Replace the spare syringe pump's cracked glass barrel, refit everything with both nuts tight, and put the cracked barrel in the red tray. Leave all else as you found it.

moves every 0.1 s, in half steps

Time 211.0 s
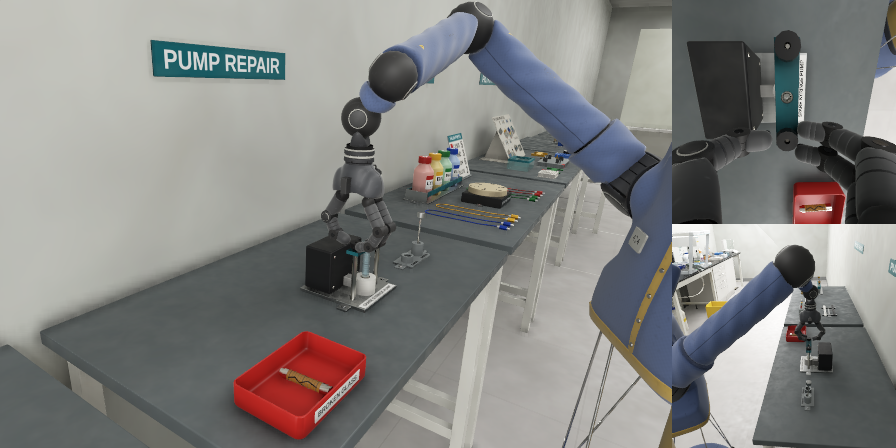C519 R515587472501600499580499440027t500475658i515525660m485524660e584470554

R501496494499396502500e515474478
R502498496499396502500
R502498496499396502500
R502498496499396502500e516472474
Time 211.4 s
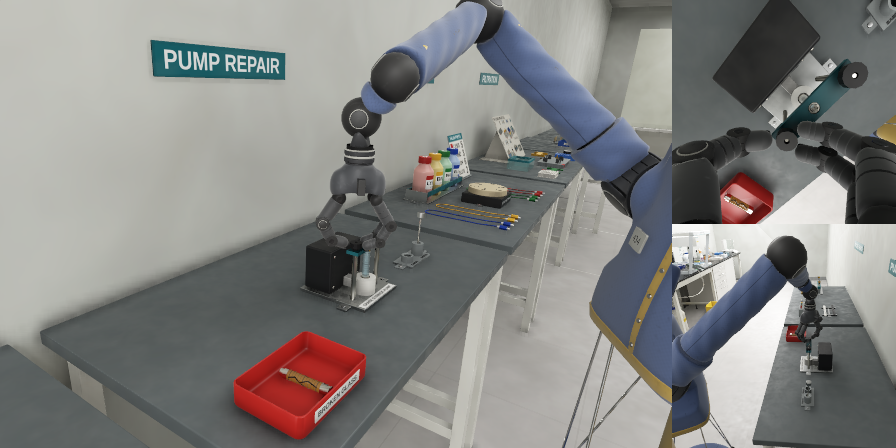C519 R515587471501600499598500520027t500475658i515525660m485524660e587464549

R502496496499396502500
R504496495499396502500
R506498496500394500500e520474467
R503498497500392500500
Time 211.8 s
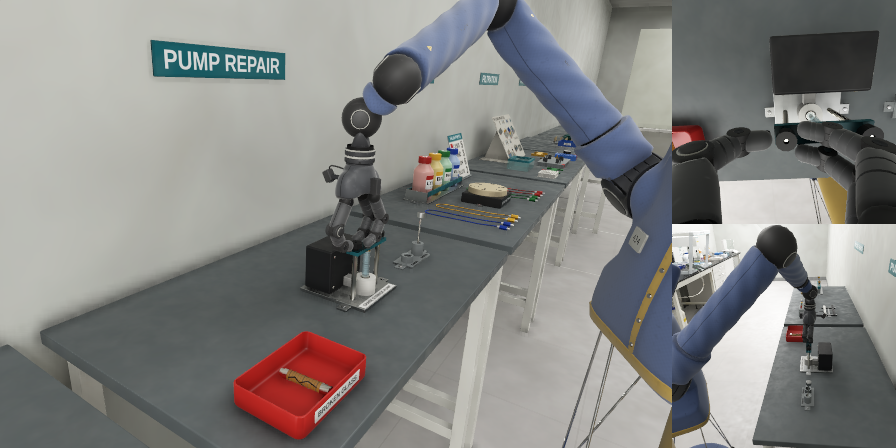C519 R515587471501600499556500583027t500475658i515525660m485524660e592457543

R503496497499392502500
R505496498499392502500
R505496498499392502500e524472463
R505498498499390502500
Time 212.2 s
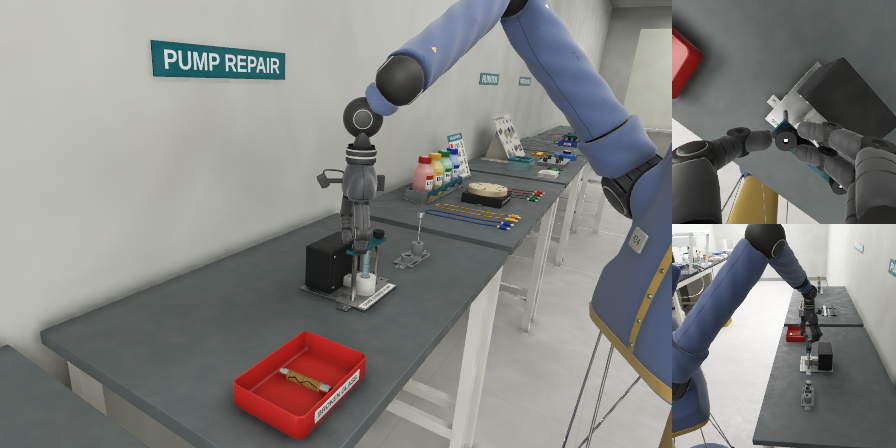C519 R516587471501600499480501598027t500475658i515525660m485524660e597450536

R504496500499390502500
R504498500500390500500
R502500501502406501500t500505500i500495500m500495500
R503502499500446500500
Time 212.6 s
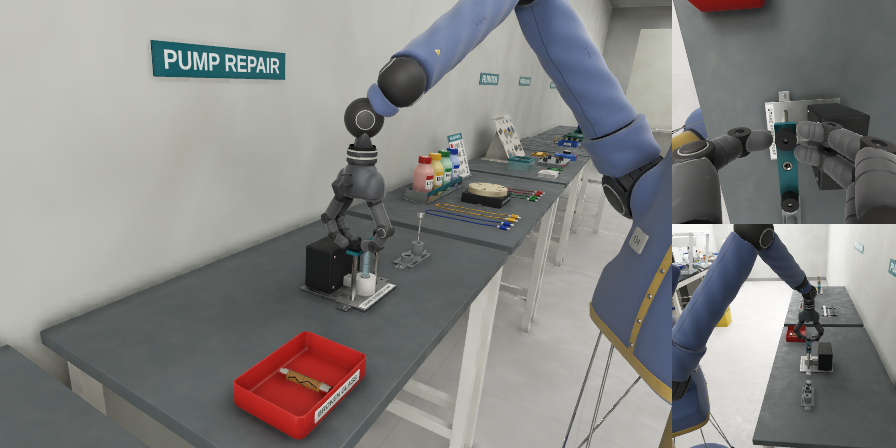C519 R516587471501600500421501561023t500477658i515523660m485522660e602445527

R503502499499482502500i500495500m500495500e492506507
Rt500503500i500495500m500495500
R501498498500500500500t500498500i500498500m500495500
Ri500501500m500495500
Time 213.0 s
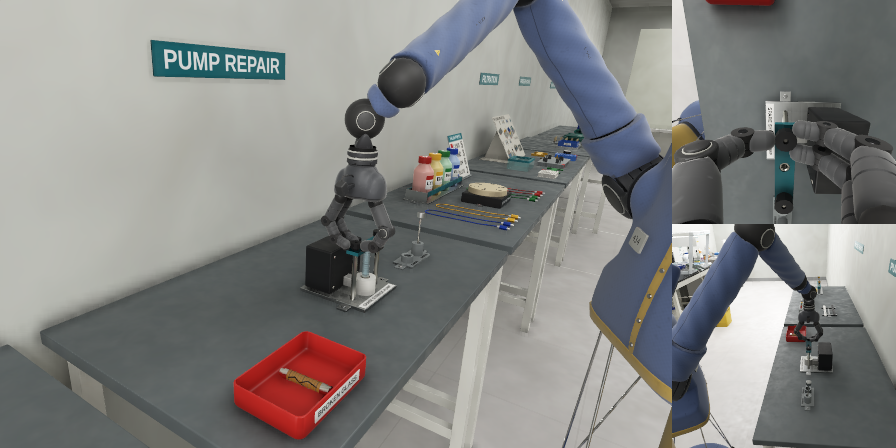C519 R516587471501600499419501558018t500478659i515519661m485518661e602445528

R502498496t500500499i500498499m500499499
Rt500509496i500492496m500493496
Rt500516491i500486493m500488493
R502498496500514500500i500486493m500487493e485514519
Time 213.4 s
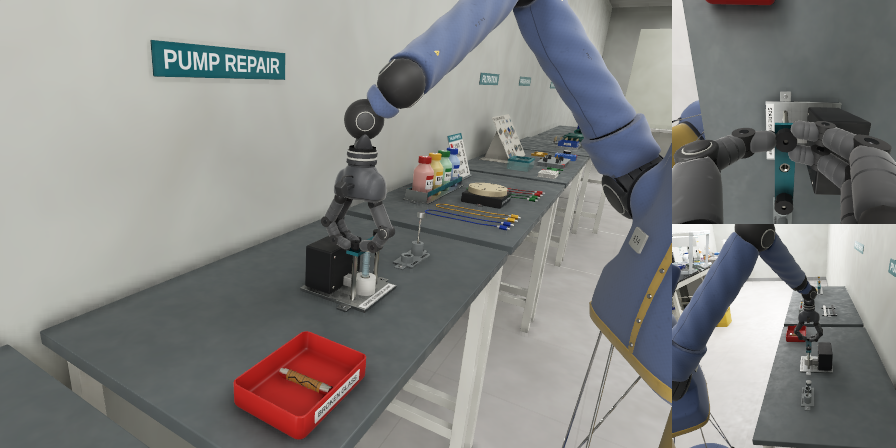C519 R516588471501600499419501559013t500481657i515517659m485516659e602446528

R502496496500554500500t500514493i500487494m500488494e460540559
R499496497500590500500t500515492i500486494m500486493
R499496497500606500500t500517491i500485493m500484492
R500496496503610499500t500519488i500484492m500483491
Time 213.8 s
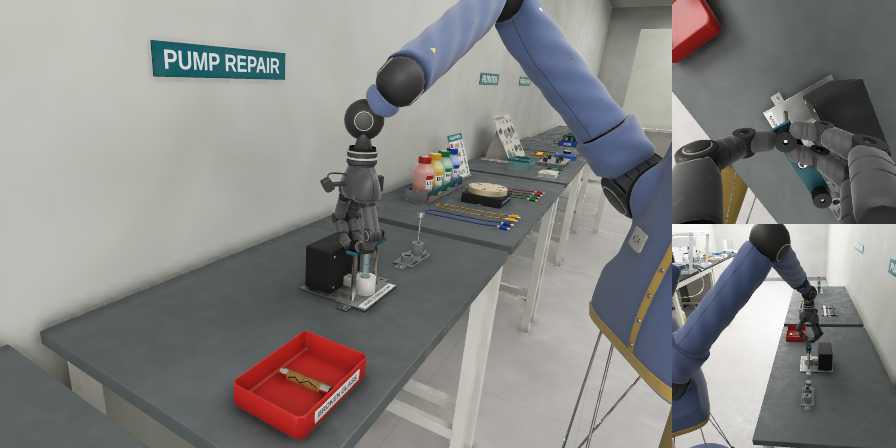C519 R516588471500600499460501592012t500481658i515516659m485516659e595453539

R499496497501610498500
R497496497500606500500i500484491
R498496499500604500500
R498496499501604498500e474534523
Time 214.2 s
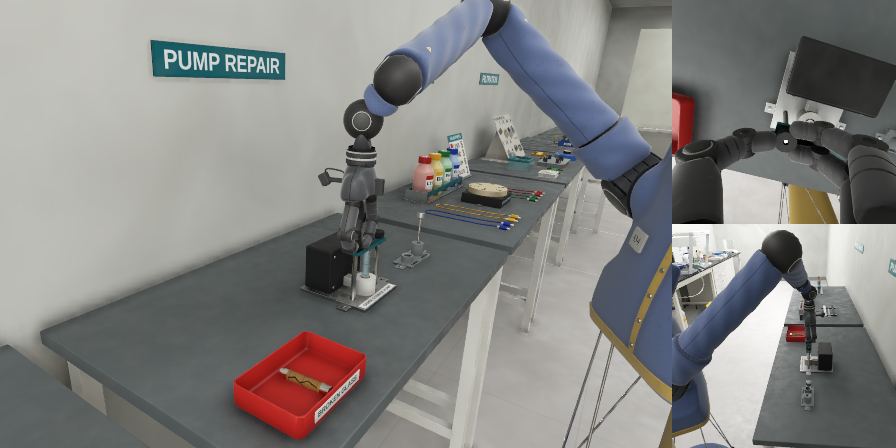C519 R515588471500600499545501589012t500481657i515516659m485516659e590460546

R498496499501604498500
R498496499500604500500
R497496501500604500500e478536525
R499496502500604500500
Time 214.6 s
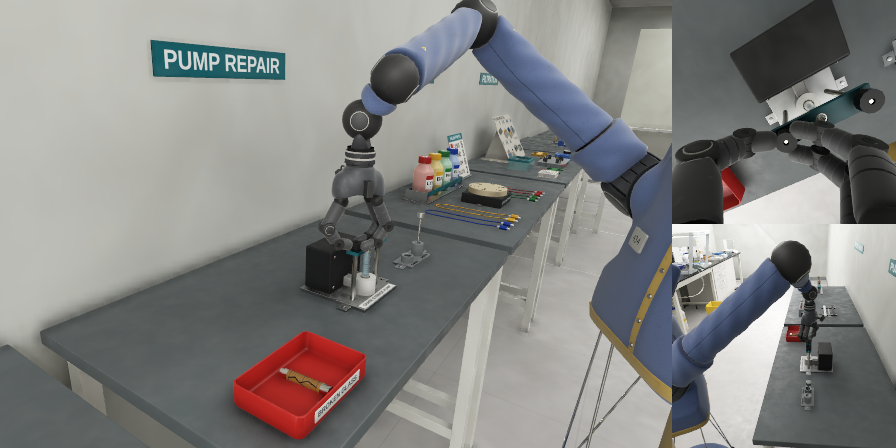C519 R515588471500600499594500534012t500482657i515516659m485516660e585467552

R499496502501604498500e479532517
R499496502501604498500
R501496503501604498500
R502496501500602500500e483532518
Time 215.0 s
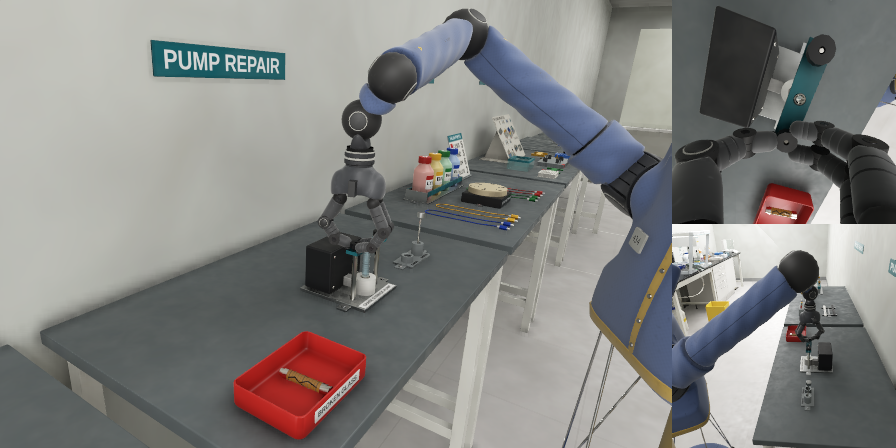C519 R515588472501600499595499469012t500482657i515516659m485516660e581473556

R502496501500602500500
R504496502500600500500
R504496502501600498500e483528512
R504496502501600498500
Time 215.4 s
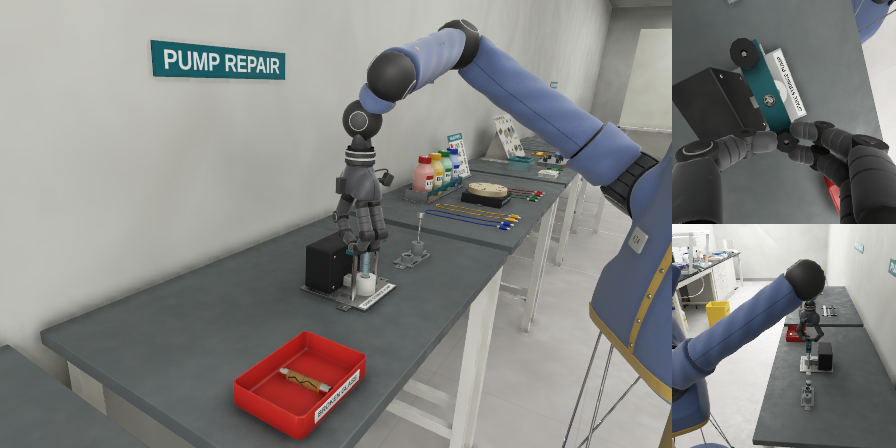C519 R515588472501600499541499409012t500482657i515516659m485516660e579479560

R504496500501600498500e487524509
R504496500500600500500
R504496500500600500500
R505496498501600498500e486526507
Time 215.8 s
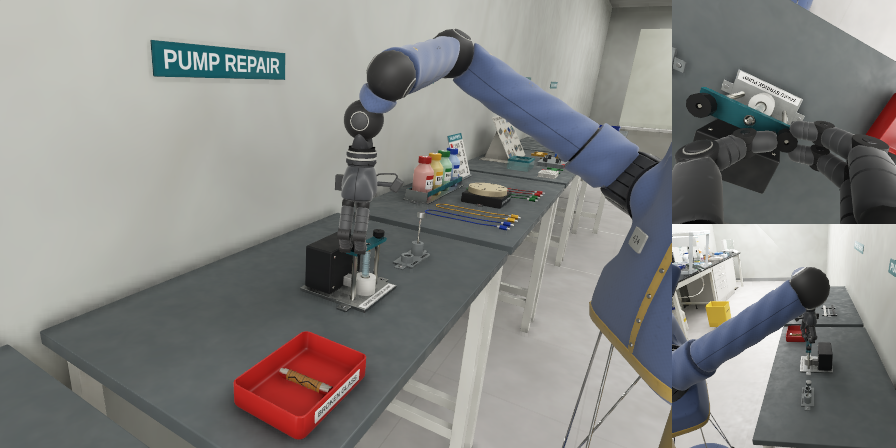C519 R516588472500600499470499404012t500482657i515516659m485516660e576485562

R505496498501598498500
R505496498501594498500e489520504
R505496498501592498500t500511494i500490495m500489495e496506500
R503496497501596498500t500502499i500498499m500498499
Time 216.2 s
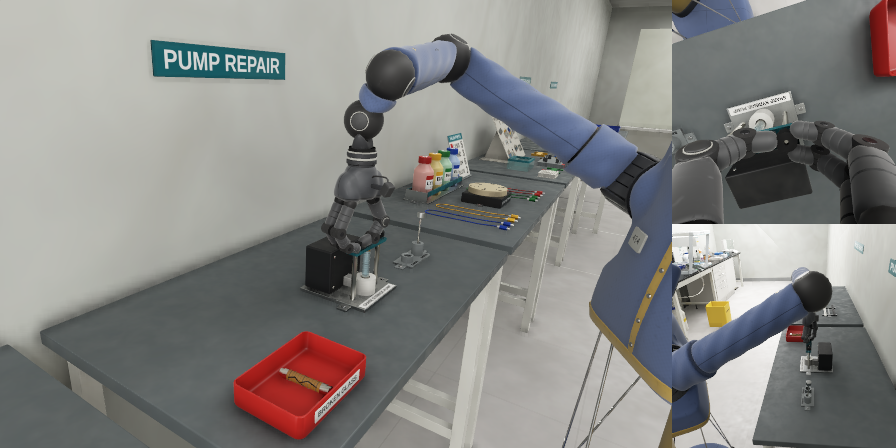C519 R516588472501600499416500446012t500481658i515516660m485516660e575487563

R504496495502590501500t500499500i500501500m500501500e493514501
R503496497500558500500t500498500i500502500m500502500e498504499
R503496497500522500500t500497499i500503499m500503499e504490495
R503494499t500494500i500506499m500506499
